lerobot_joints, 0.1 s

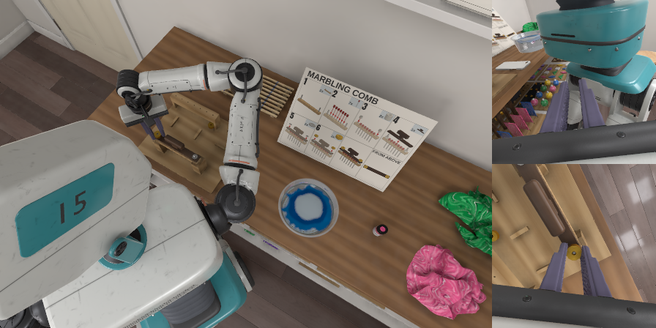R joints 108 38 -102 104 -76 86 -108, 443 -155 123, 0 0 -100, 15 99 0, 23. L joints 78 57 -106 105 -25 79 69, 234 114 94, -70 -67 -25, -69 72 1, 17. Torso joints 297. Base. Camera -125 -171 993, 34 -20 -92, -51 -86 0
{"right_j1.pos": 108.2, "right_j2.pos": 38.1, "right_j3.pos": -102.0, "right_j4.pos": 103.9, "right_j5.pos": -76.1, "right_j6.pos": 85.9, "right_j7.pos": -107.6, "right_grip.pos": 18, "left_j1.pos": 78.4, "left_j2.pos": 57.1, "left_j3.pos": -105.8, "left_j4.pos": 105.3, "left_j5.pos": -25.2, "left_j6.pos": 79.5, "left_j7.pos": 69.4, "left_grip.pos": 14, "t1.pos": 297.2, "forward.pos": 0.0, "left.pos": 0.0, "turn_left.pos": 0.0}

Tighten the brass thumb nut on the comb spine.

{"right_j1.pos": 108.9, "right_j2.pos": 37.8, "right_j3.pos": -103.1, "right_j4.pos": 103.9, "right_j5.pos": -75.7, "right_j6.pos": 85.3, "right_j7.pos": -81.0, "right_grip.pos": 0, "left_j1.pos": 78.4, "left_j2.pos": 57.2, "left_j3.pos": -105.8, "left_j4.pos": 105.3, "left_j5.pos": -25.2, "left_j6.pos": 79.5, "left_j7.pos": 69.5, "left_grip.pos": 14, "t1.pos": 297.1, "forward.pos": 0.0, "left.pos": 0.0, "turn_left.pos": 0.0}
